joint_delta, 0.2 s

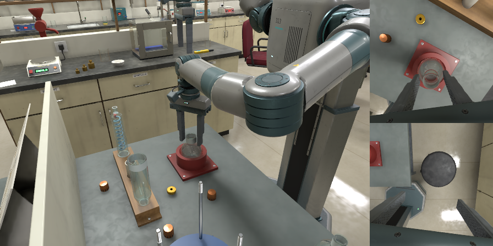R joints -20 134 26 132 123 -63 52, 419 -312 1136, 0 0 -100, 0 -100 0, 128. L joints 81 28 -91 114 -100 88 -50, 520 81 908, 0 0 -100, 70 -71 0, 58. Torso joints 734. Base. Camera 727 760 1381, -23 -84 -50, -96 28 -3

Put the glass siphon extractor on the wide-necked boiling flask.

L505501503501506504500500
